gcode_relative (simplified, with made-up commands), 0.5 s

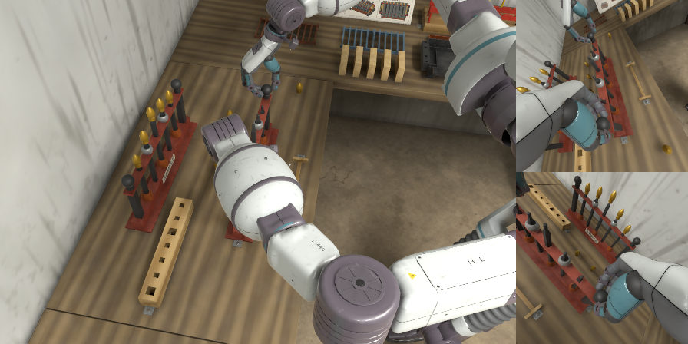R 536 -553 206, -27 1 -96, 96 -5 -27, 25, tips 22 35 153, 34 80 154, 8 80 154. L 668 -184 205, 2 26 -96, 6 96 26, 24, tips 22 -36 152, 33 -81 154, 9 -80 154. Camera 724 554 1172, -9 -63 -77, -99 15 0

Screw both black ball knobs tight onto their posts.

T1 G91 G1 X-1.1 Y0.4 Z0.0 A0.0 B0.0 C-50.5 S10.0
T1 M100 (thumb) -0.2 -2.5 1.0
T1 M100 (middle) 0.3 1.6 0.9
T2 G91 G1 X0.0 Y-0.6 Z-0.4 A-0.3 B-0.1 C-50.8 S9.0
T2 M100 (thumb) -0.1 -6.8 -3.1
T2 M100 (index) 0.3 3.1 -1.2
T2 M100 (middle) 0.3 1.9 -1.0
